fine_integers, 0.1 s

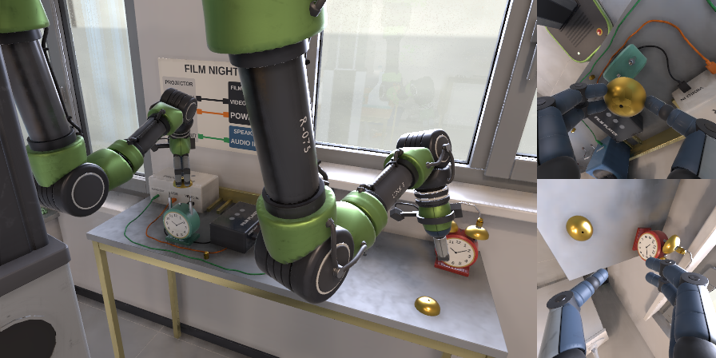R 575 -380 170, 59 -19 -79, 79 32 52, 52, tips 0 -35 146, 12 34 147, -12 34 147. L 470 300 169, -12 -11 -99, 65 74 -16, 44, tips 0 30 129, 12 -31 131, -12 -31 131. Base. Camera -186 -409 578, 78 49 -38, 54 -84 2
57467,-37996,17023,15137,19927,2895,5195,0,-3484,14562,1151,3421,14708,-1152,3420,14708,46982,30012,16905,-10803,-28611,2255,4421,0,3007,12907,1151,-3101,13122,-1152,-3148,13130,0,0,0

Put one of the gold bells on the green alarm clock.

57454,-37993,17031,15137,19932,2888,5164,0,-3531,14565,1151,3416,14714,-1152,3416,14714,46956,29981,16531,-10793,-28639,2307,2973,0,2222,12648,1152,-2446,12916,-1152,-2488,12954,19,15,1
